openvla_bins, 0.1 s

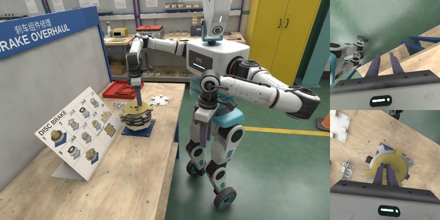R -147 -42 1095, 6 84 53, 11 53 -84, 12. L 161 123 754, 6 84 54, -52 49 -70, 36. Base. Camera 707, -6 -84 -54

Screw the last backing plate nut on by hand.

128 128 128 130 166 151 0 128 128 128 128 128 128 71 128 128 128
